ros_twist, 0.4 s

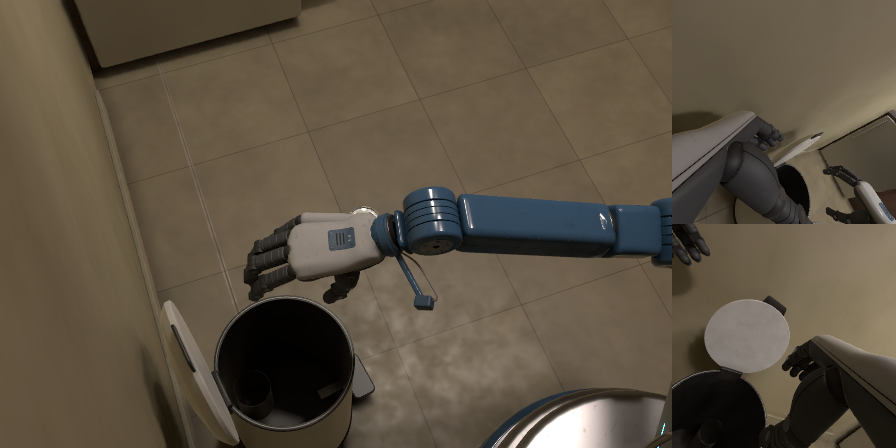R 686 -68 497, 34 19 -92, 80 46 39, 108, tips 21 3 177, 30 132 178, 6 131 178, -18 131 173, -38 130 154. L 549 233 624, 33 -88 -32, -86 -43 27, 136, tips 21 15 175, 30 -148 177, 6 -149 178, -18 -150 173, -40 -147 146. Camera 395 388 1734, 20 -43 -88, -90 -43 0

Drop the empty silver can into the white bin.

right_twist: {linear: {x: 0.009, y: -0.157, z: 0.048}, angular: {x: 0.00, y: 0.00, z: 0.00}}
right_gripper: {position: 0.110}
right_thumb: {thumb_x: 0.000, thumb_y: 0.000, thumb_z: 0.000}
right_index: {index_x: 0.000, index_y: 0.000, index_z: 0.000}
right_middle: {middle_x: 0.000, middle_y: 0.000, middle_z: 0.000}
right_ring: {ring_x: 0.000, ring_y: 0.000, ring_z: 0.000}
right_little: {little_x: 0.000, little_y: 0.000, little_z: 0.000}
left_twist: {linear: {x: 0.000, y: -0.001, z: 0.001}, angular: {x: 0.00, y: 0.00, z: 0.00}}
left_gripper: {position: 0.136}
left_thumb: {thumb_x: 0.000, thumb_y: 0.000, thumb_z: 0.000}
left_index: {index_x: 0.000, index_y: 0.000, index_z: 0.000}
left_middle: {middle_x: 0.000, middle_y: 0.000, middle_z: 0.000}
left_ring: {ring_x: 0.000, ring_y: 0.000, ring_z: 0.000}
left_little: {little_x: 0.000, little_y: 0.000, little_z: 0.000}
